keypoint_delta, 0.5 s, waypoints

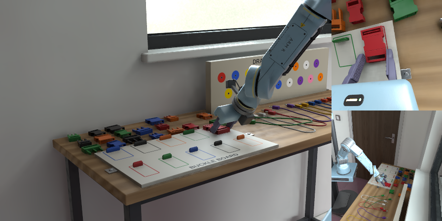R 177 334 1146, -35 76 54, 84 0 55, 50. Base. Camera 1160, -1 24 97, 100 3 0

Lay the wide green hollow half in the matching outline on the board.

R501486505496501497504501502 B500500500
